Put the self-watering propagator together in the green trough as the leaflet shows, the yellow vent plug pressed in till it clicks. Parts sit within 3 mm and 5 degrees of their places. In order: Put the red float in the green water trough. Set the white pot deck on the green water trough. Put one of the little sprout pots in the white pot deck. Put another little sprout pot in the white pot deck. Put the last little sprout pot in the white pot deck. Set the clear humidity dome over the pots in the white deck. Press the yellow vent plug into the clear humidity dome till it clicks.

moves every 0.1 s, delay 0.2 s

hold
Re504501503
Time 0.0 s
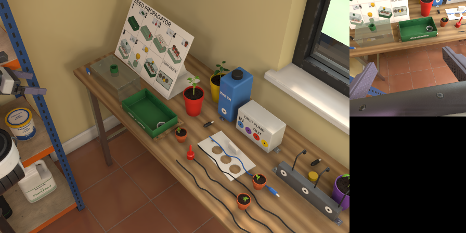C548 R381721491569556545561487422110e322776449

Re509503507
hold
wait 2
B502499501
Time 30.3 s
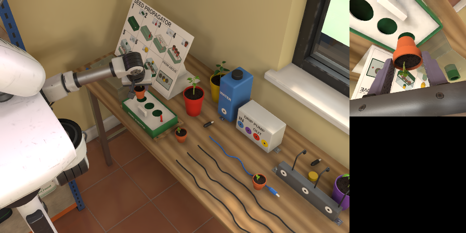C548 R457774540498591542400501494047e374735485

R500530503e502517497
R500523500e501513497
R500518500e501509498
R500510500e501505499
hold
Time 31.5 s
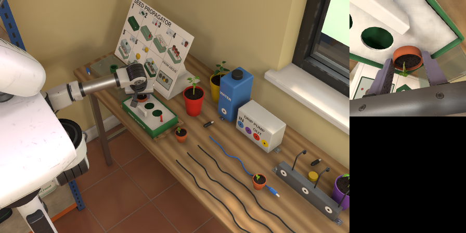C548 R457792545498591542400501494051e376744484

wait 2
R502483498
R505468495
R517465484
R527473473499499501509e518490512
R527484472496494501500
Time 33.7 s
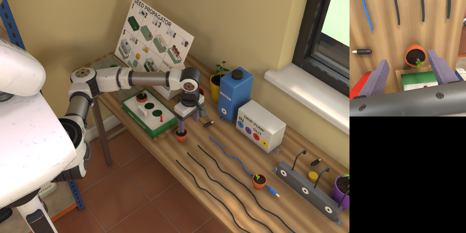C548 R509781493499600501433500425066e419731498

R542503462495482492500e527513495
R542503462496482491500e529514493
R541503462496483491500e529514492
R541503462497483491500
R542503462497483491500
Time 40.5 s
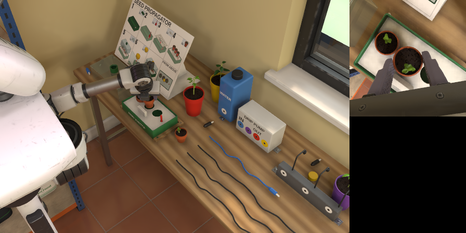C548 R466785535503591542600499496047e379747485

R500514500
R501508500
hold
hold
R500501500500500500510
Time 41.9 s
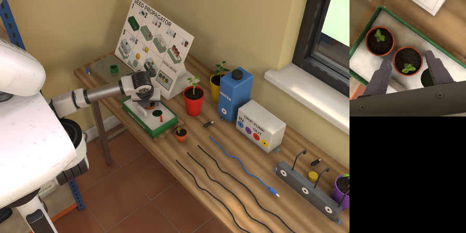C548 R466792535503590543600499496057e379751483

R506462492
R513463483500501500509
R520474474499504501500
R525487467498508501500
R528498463498513501500e515504506
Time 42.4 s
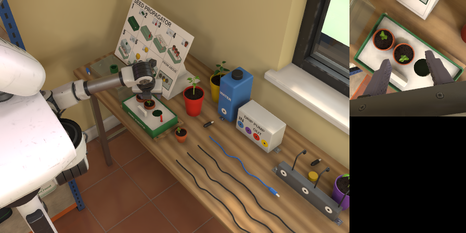C548 R470777530504590543600498495057e381745486

R530505461498515501500
R531511459497515501500
R531513460497514501500
R530514461498513501500
R528515463498511501500
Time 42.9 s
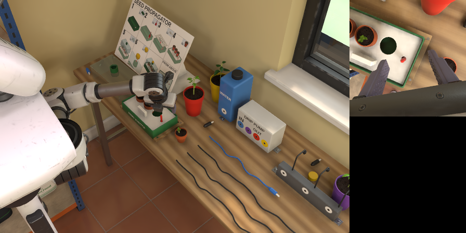C548 R485778510511592537596500472066e390745490

R524513469498509500500
R518510477498507500500
R509505487
R503502495500501500500
hold
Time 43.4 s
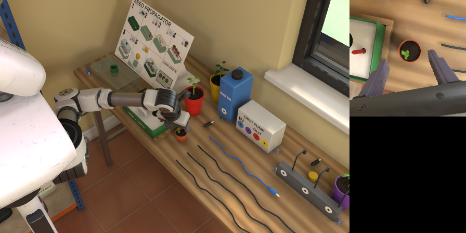C548 R497784494516593532590500456066e401748493

hold
R502512505
R504523509
R504526509
R503522507
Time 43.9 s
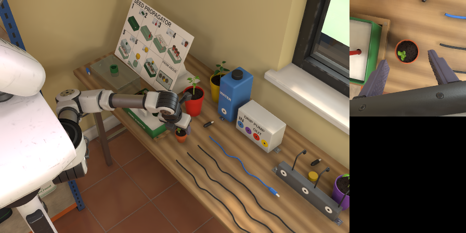C548 R498788495516593532590500456066e402749492

R502513504
hold
hold
R500500500500500500479
hold
hold
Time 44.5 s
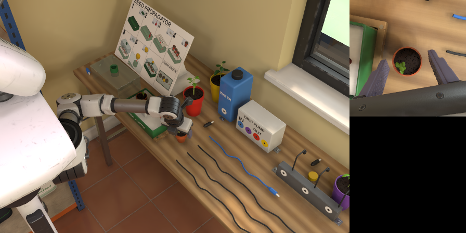C548 R499795498516593532590500456066e401752491

hold
hold
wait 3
R499482501
R497465503
R490453510500496500500
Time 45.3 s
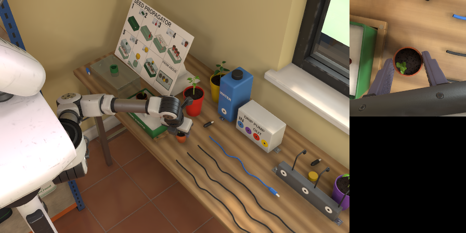C548 R499795498516593532590500456047e401752491

R483452517500492500500e488464508
R475455524500488500500e480453506
R468464530501484500500e475454502
R464482535501482500500
R462498536500481500500
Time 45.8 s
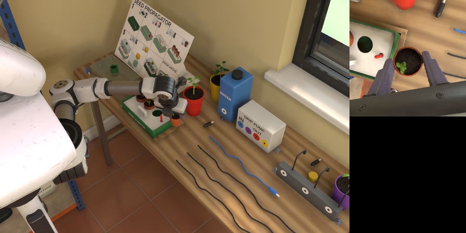C548 R493773504513593534594500465047e397737495

R467508532500484500500
R474512524500488500500
R486509513501493500500
hold
hold
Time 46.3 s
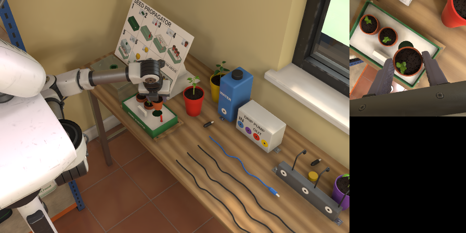C548 R476771519503593537600499492047e385732491

hold
R501510506499500502500
R502522511498500503500
R502531509
R501533503
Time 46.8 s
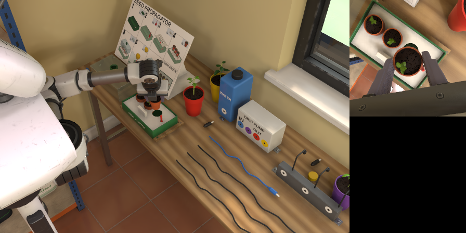C548 R474773522501593537600500496047e385733491

R500528500500500500500
R500521500
R500516500
R500514499
R500508499
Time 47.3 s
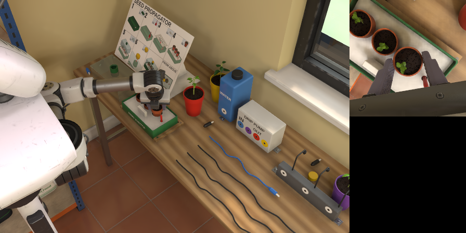C548 R475787525499593536600502496047e386739491

R500503500
hold
hold
R500500500500500500510
hold
hold
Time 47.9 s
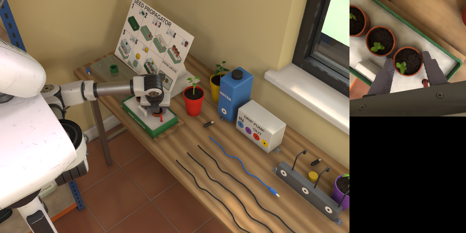C548 R475792525499593536600502496047e386741490

hold
hold
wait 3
R500484501
R498467503
R490457510
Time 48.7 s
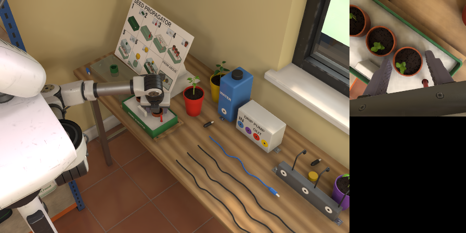C548 R475792525499593536600502496057e386741490

R481459519500501500497
R472468529501502500500
R466480536502504500500
R462491540502505499500
R461497541503506499500
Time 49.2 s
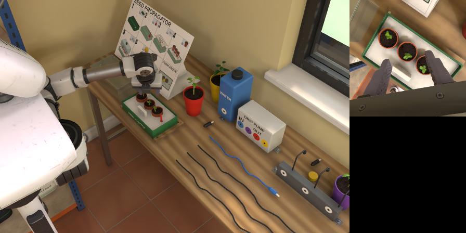C548 R466772534500593536600502494057e381731490

R462501541504506499500
R462504541503506499500
R462506540503505499500
R462507540503505498500
R462507540503505499500
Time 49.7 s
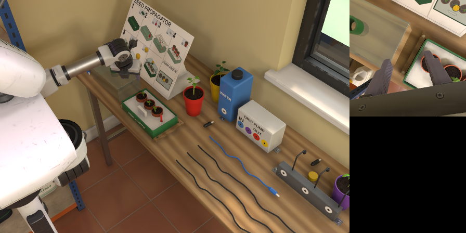C548 R445772555506591540599501483054e368731483

R463507539502504499500
R470506533502503499500
R477504524502503499500
R487501513
R495500505
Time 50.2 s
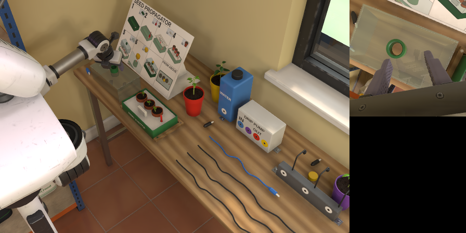C548 R427775575511590543597500476054e364733479

hold
hold
R500507505
R500515510
R501518511
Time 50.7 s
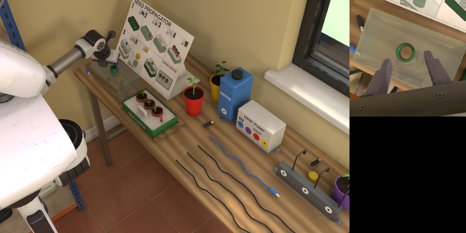C548 R425775577511589544597500475054e364733479

R502515508
R501509504
hold
hold
R500499500500500500477
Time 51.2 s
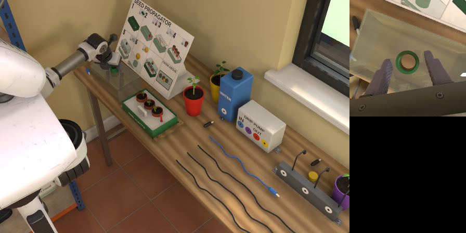C548 R425782581511589544597500475054e367736481

hold
hold
hold
hold
hold
R500500500500500500494
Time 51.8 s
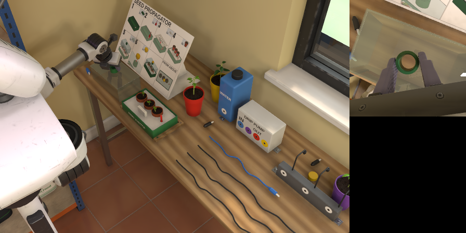C548 R425782581511589544597500475036e367736481

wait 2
R501484499
R503467496
R509456487
R516456477e495484498
R523461469500501500500e495487497
R526467464e496487498
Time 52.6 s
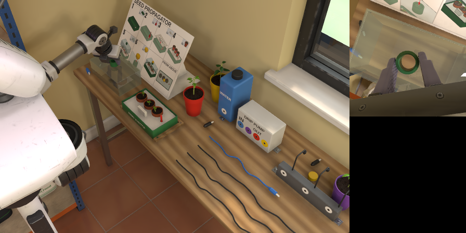C548 R428769577511589544597500475036e366731481

R529476460500501500500e496490498
R531484457e498493499
R533492456500502500500e498495499
R533497455
R533504455
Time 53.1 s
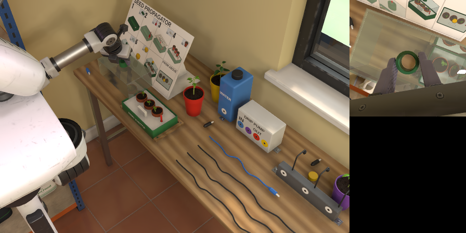C548 R443755557512589544596500474036e364725480

R532506457499501499500
R526509464
R520508473500501500500
R512505485
R504501494
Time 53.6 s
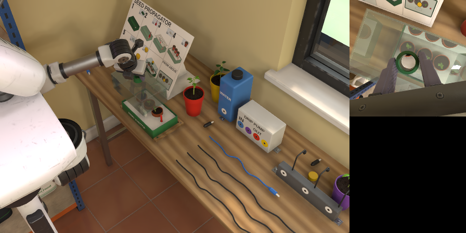C548 R458758536513589543596499472036e366725482

hold
hold
hold
hold
R509503493500499497500
R517508487500499495500
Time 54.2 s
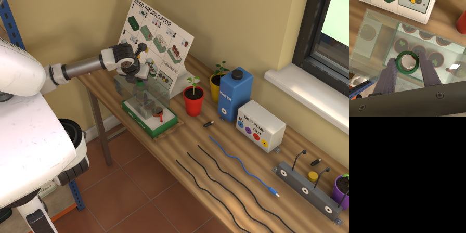C548 R460759534513589543596500471036e367725482

R515517488500500496500
R508522493500500498500
R503519497
R501511499
R498506500
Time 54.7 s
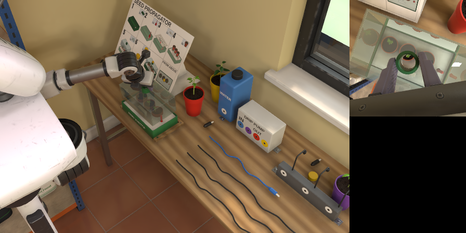C548 R465765530518588544596495472036e369730483

R497504500
R499505501500500502500
R503506501500500504500
R504506501499500505500
R503504500
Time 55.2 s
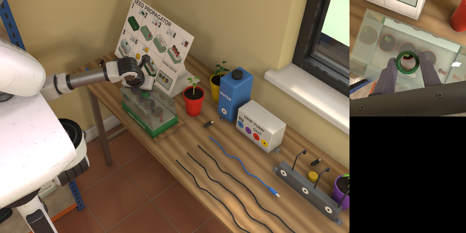C548 R465770529517588543596495472036e369732482

hold
R501500500500500500500
R501500500
hold
R501501500500500500516
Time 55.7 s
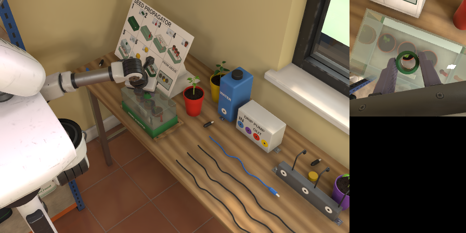C548 R466772530513589543596500472036e371731484

hold
hold
R500500500
hold
hold
R500500500
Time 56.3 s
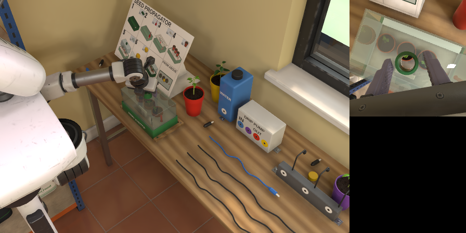C548 R467772530513590543596500472052e372731485

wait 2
R500486500
R501473498
R506467488
R511471477
R513479474
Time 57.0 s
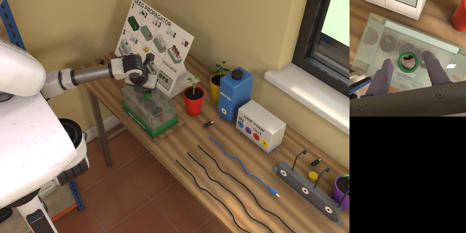C548 R467766529513589543596500472052e372728485

R512489478
R507495487
hold
R500500499
hold
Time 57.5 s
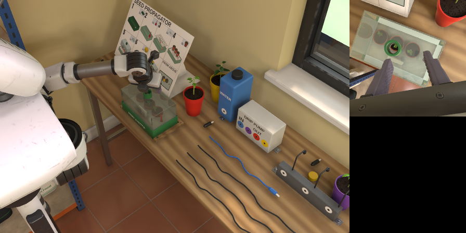C548 R472757519513589543596500472052e376722488

hold
B507496497
B519488492
B533478487
B543472484
B547469482
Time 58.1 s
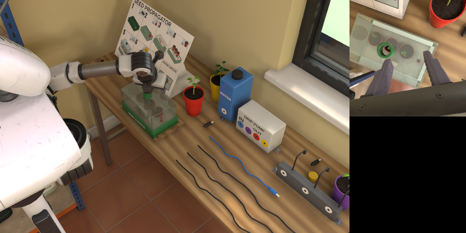C548 R479756517514589543596499471052e381722488

B545470482
B539474484
B529481488
B516490494
hold
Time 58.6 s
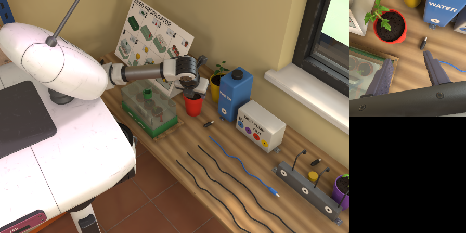C548 R516757511516590542594500465052e415722488

hold
hold
hold
hold
hold
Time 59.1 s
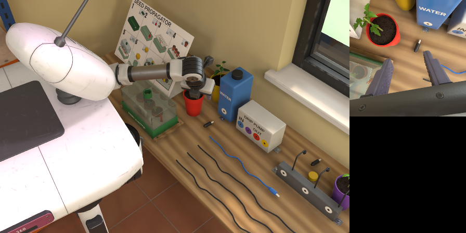C548 R519757510516589542593500464052e421722487

R502500499500499500500
R514498492498495501500
R527497484496490502500
R538496477495486503500e554471516
R543496474494483503500e561458512
R546494473494482502500e564457506
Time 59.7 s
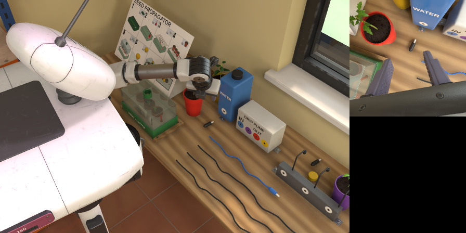C548 R524756507512591540596500471052e429720491

R546494472493482502500e563462500
R546494472493482501500e562474496
R547494472493482501500e561488494
R548494472493482500500e559497492
R547495472493483500500e555488486
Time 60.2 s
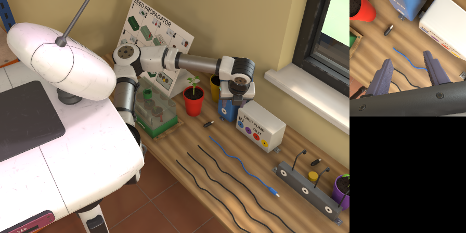C548 R548753493497595531600502503052e461701493

R547495471493483499500e552489483
R548494471494482499500
R548494472493482498500
R548495473493482498500
R544497475494482498500
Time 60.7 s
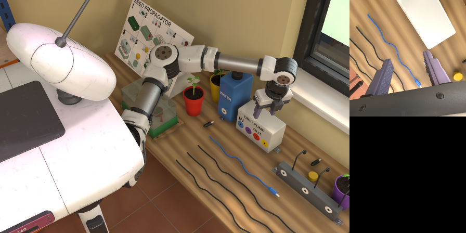C548 R573750477490598516594504534052e491698485

R540500476494483497500
R535503479494483496500
R531504482495482496500
R527506485495482496500
R526510485495483495500
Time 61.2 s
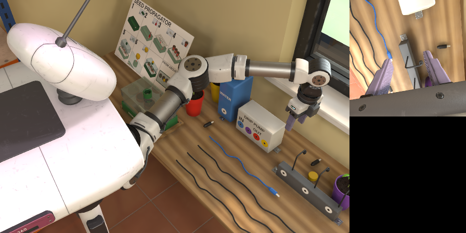C548 R596749464492600500578506562052e511701474

R529519484497489497500
R533529482
R530540483500499499500
R523548487500500499500
R513552493
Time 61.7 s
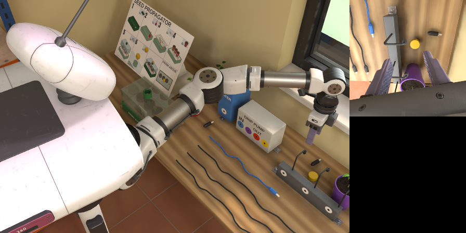C548 R611757456498600492562507578052e523707466

R507552496
R502545498
R500534499
R500518500
R500506501
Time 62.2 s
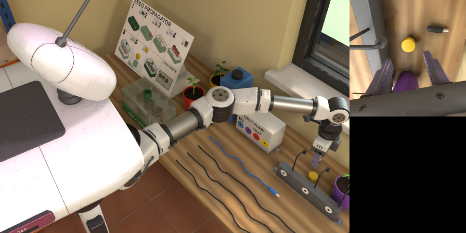C548 R618782452498600492562507578052e529720460

hold
hold
R500500500
hold
R501506499
R502516497
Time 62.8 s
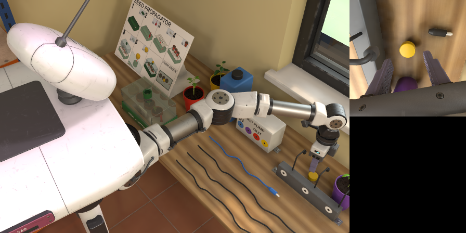C548 R618787452499600492562507578052e529722460

R502523495
R501524496
R500522498
R500519499
R499513499
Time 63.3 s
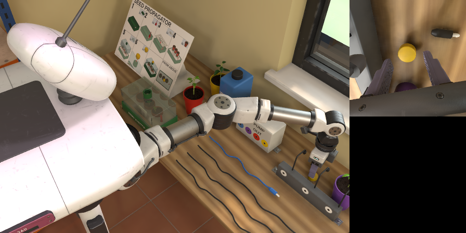C548 R619794451499600492562507578052e530726458

R499506499
R500501500
hold
R500500500500500500460
R500500500500500500460
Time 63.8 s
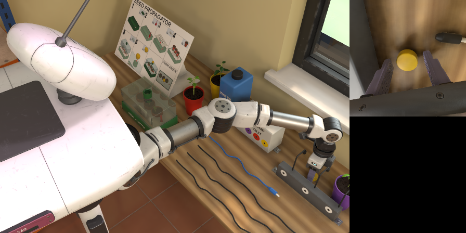C548 R619801450499600492562507578052e530729458

R500499500500500500460
R500499500500500500460
R500500500500500500466
hold
hold
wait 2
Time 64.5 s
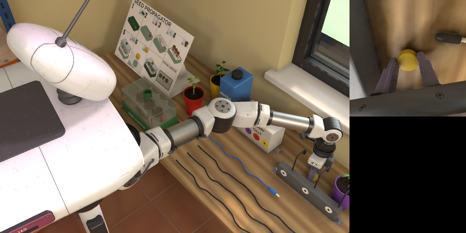C548 R619801450499600492562507578032e530729458

hold
R501483501
R501465503
R501450505
R501446505
R499444505
R496445507
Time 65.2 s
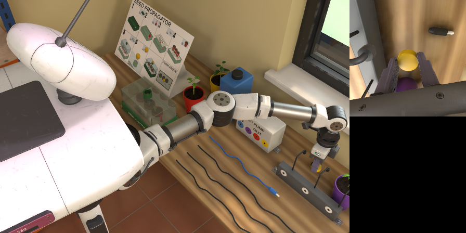C548 R619785451499600493562507578032e530723459

R490446510
R482450514
R470462518e472482527
R459476522e462490536
R453490525500500500500e454494539
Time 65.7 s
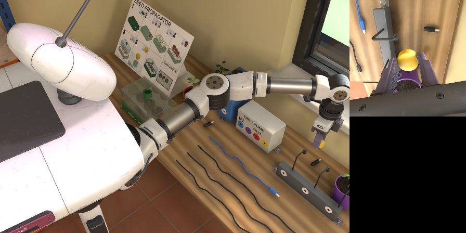C548 R613758456499600493562506578032e525708463

R450498525
R448502525
R448502525500500500500
R448501525
R449501524
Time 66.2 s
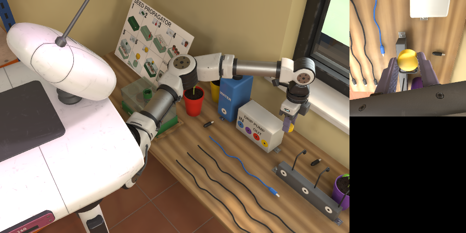C548 R588754469499600493562506578032e502705482

R449502524501500501500
R449502525
R449502525500500500500e447504510
R449502525e447506507
R449502525500500500500e448503503
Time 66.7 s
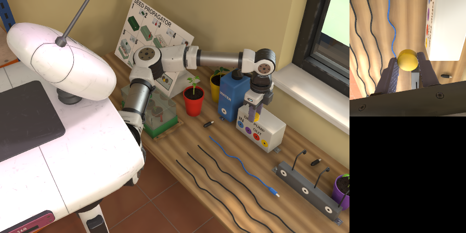C548 R561755482499600495562504578032e474703492

R449501525e449502500
R449501524501500500500e450503497
R449501525e450503494
R449502525e451503491
R450501524500500500500e453505489
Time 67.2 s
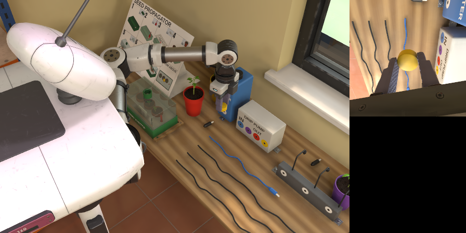C548 R537756494500600495562504578032e447705493

R450501524
R450501525
R449502525501500500500
R449502525
R449501525
